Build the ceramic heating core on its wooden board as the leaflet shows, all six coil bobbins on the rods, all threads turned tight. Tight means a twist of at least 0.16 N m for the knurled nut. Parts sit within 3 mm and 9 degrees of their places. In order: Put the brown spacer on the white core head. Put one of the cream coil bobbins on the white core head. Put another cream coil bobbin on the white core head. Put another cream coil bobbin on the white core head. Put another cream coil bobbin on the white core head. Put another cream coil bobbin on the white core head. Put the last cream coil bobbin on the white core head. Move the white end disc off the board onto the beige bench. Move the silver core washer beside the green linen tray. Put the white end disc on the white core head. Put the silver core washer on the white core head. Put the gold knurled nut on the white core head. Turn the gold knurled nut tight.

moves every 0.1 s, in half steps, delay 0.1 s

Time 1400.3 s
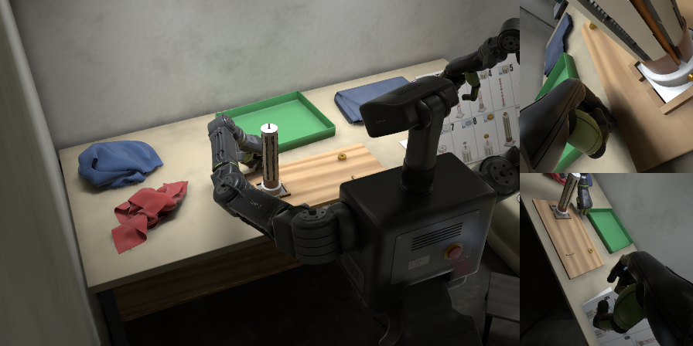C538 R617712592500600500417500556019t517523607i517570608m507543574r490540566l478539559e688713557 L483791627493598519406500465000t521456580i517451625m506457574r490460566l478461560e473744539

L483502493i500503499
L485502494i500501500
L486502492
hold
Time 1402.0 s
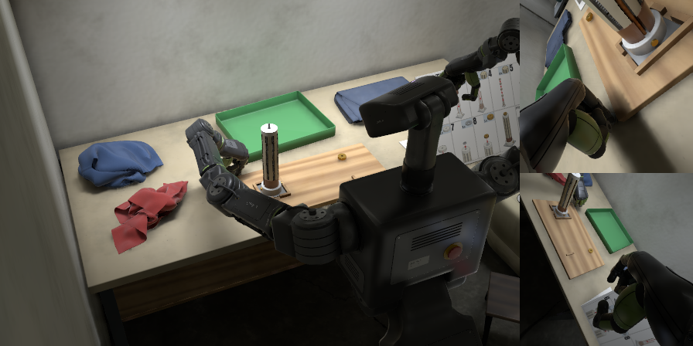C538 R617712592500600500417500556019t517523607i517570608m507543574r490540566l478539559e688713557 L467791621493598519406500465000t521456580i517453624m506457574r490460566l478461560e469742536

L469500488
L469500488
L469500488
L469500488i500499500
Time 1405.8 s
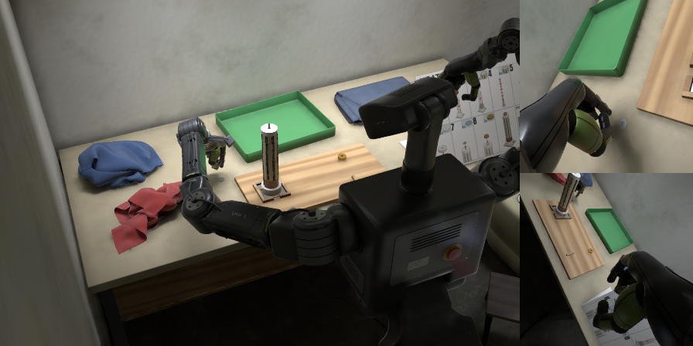C538 R617712592500600500417500556019t517523607i517570608m507543574r490540566l478539559e688714557 L456782617500600500465500406017t518470615i515419629m506457574r490460566l478461560e455742522

Lt497540508i500475495
Lt499520499
hold
hold
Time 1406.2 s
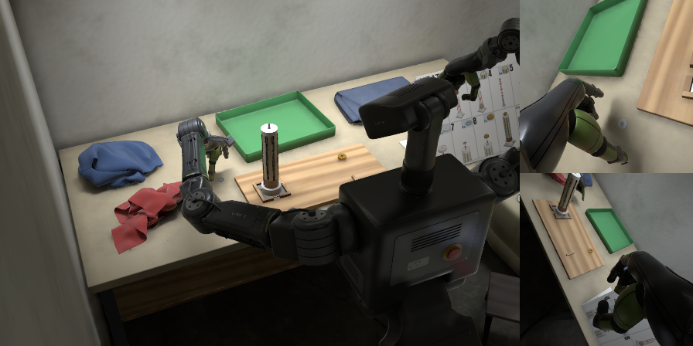C538 R617712592500600500417500556019t517523607i517570608m507543574r490540566l478539559e688714557 L456782617500600500465500406072t515512623i515394624m506457574r490460566l478461560e455742522

hold
L500500500t500485501i500511502
L500502500t500484500
L500502497t500486498i500512501
L500502497t500491493i500511493
L500502497t501489486i500511490
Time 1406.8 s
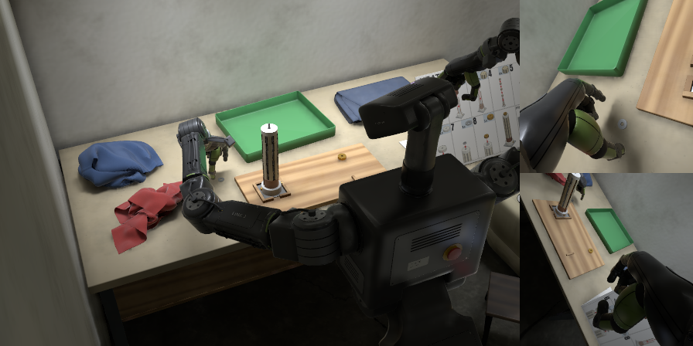C538 R617712592500600500417500556019t517523607i517570608m507543574r490540566l478539559e688714557 L456782617500600500465500406049t515496623i515407626m506457574r490460566l478461560e455742522

L500502497t501490485i501512483
L500502497t501489489i501510488
L500502497t501490494i501510492
L500504497t499498500i499500501
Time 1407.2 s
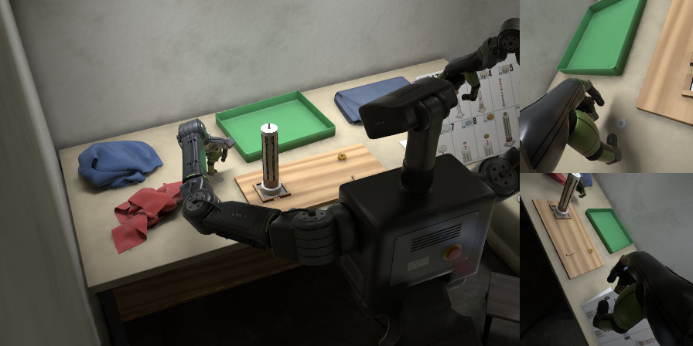C538 R617712592500600500417500556019t517523607i517570608m507543574r490540566l478539559e688714557 L456783617500600500465500406030t516484608i516422610m506457574r490460566l478461560e456742522

Lt500492498i501507497m500500498r500499498l501499498
L501502498t500498500i501504500m501500500r501500500l501500500
L501502498i501501498m500500501
L500504497i500501500m500500501r500500501l500500501
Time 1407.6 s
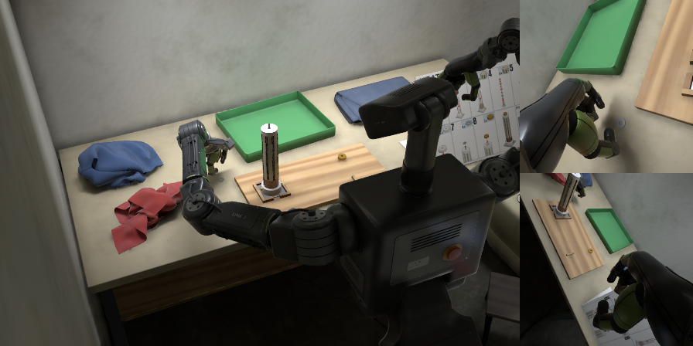C538 R617712592500600500417500556019t517523607i517570608m507543574r490540566l478539559e688714557 L456784617500600500465500406018t516476606i517429607m506457573r490460565l479461559e456743522

L498502499t500498499i500506498m500500499r500500499l500500499
L498502499t501492497i502513496m500500497r500500497l500500498
L501502498t500498499i500502500m500499500r500500499l501500500
L500502497t500502501i499495502m500500501r500500501l500500501
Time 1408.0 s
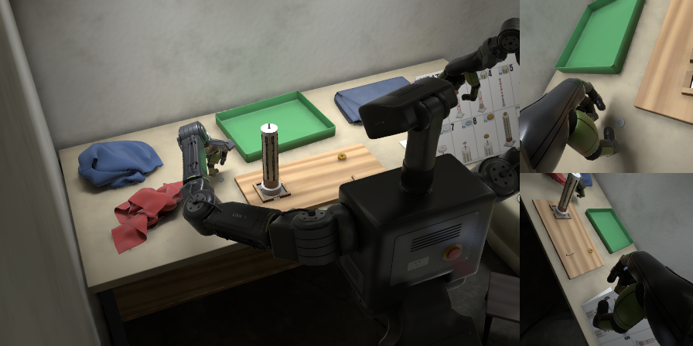C538 R617712592500600500417500556019t517523607i517570608m507543574r490540566l478539559e688714557 L456785617500600500465500406011t517472605i518437605m506457572r490460564l479461558e456744522

L500502497
L498502499
L498502499i500499500
hold
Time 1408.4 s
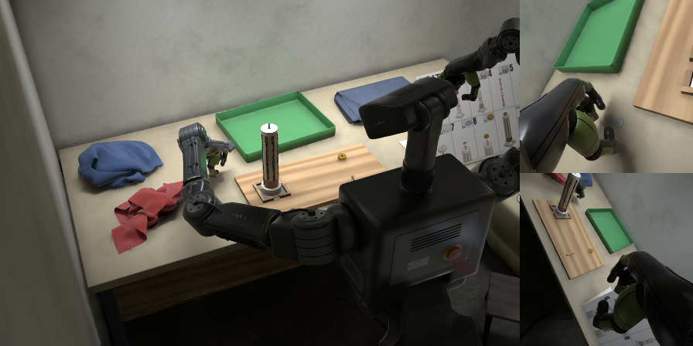C538 R617712592500600500417500556019t517523607i517570608m507543574r490540566l478539559e688714557 L456786617500600500465500406018t517476606i517430608m506456574r490460566l479461560e456744522

hold
L501498498
hold
L500500497
L500514497
L498528496
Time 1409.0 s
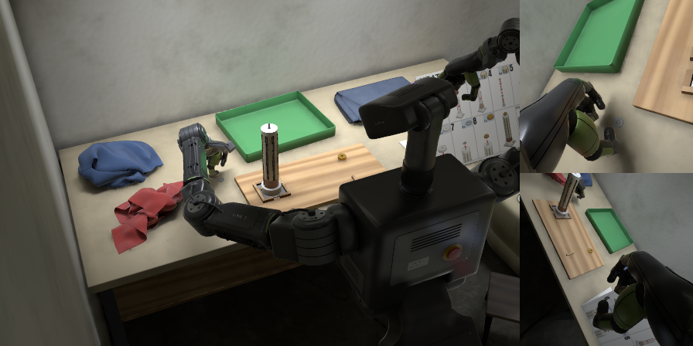C538 R617712592500600500417500556019t517523607i517570608m507543574r490540566l478539559e688714557 L456787617500600500465500406018t517476607i517430608m506456574r490460566l479461560e456745522

L499534494
L500532497
L500524497
L500516497
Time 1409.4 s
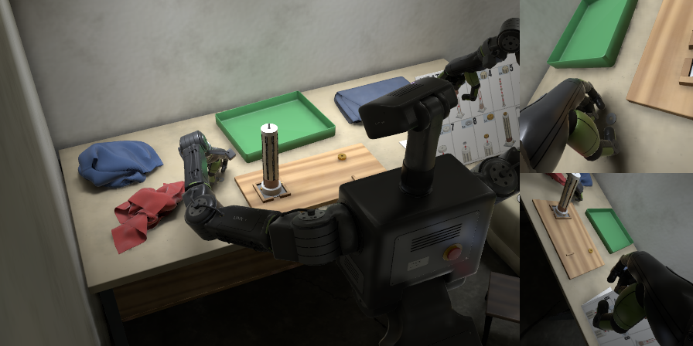C538 R617712592500600500417500556019t517523607i517570608m507543574r490540566l478539559e688714557 L455793617500600500465500406018t517476607i517430608m506456574r490460566l479461560e457747522

L500508497
hold
hold
hold
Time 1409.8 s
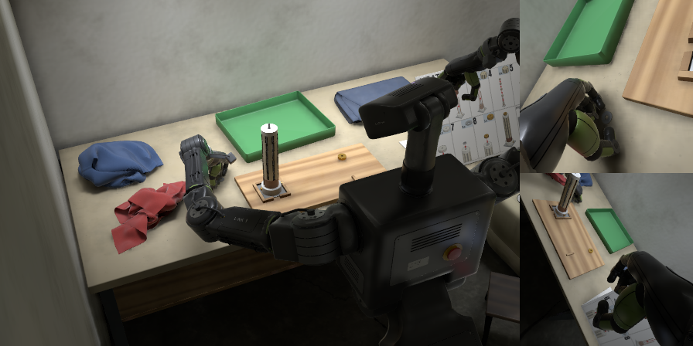C538 R617712592500600500417500556019t517523607i517570608m507543574r490540566l478539559e688714557 L456796617500600500465500406018t517476607i517430607m506456574r490460566l479461560e457748522

L498500499
L498502499
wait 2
Lt500495500i500504501
hold
Lt501495500i501504501
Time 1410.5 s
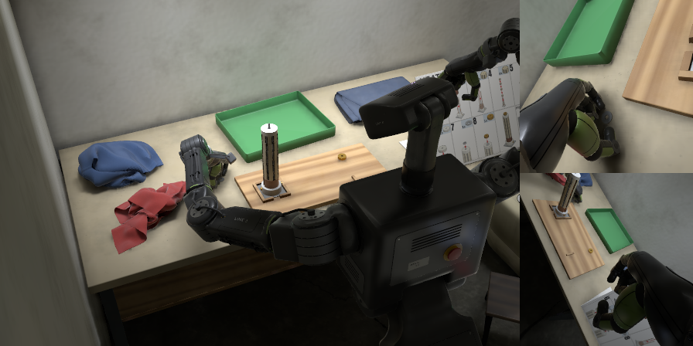C538 R617712592500600500417500556019t517523607i517570608m507543574r490540566l478539559e688714557 L456796617500600500465500406015t517474606i517432607m506456574r490460566l479461560e458748522

Li501505500
Li501505500
Lt500503500i500505500
Lt499504500i500504500
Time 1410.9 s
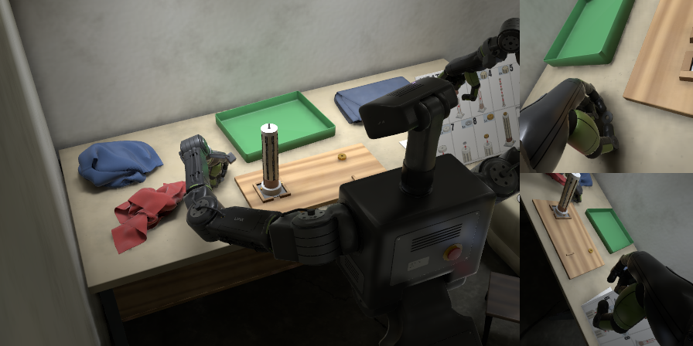C538 R617712592500600500417500556019t517523607i517570608m507543574r490540566l478539559e688714557 L455796617500600500465500406009t518470606i518437607m506457574r490460566l479461560e457748522

Li500504500
Li501504501
Li500504501
Li500504501
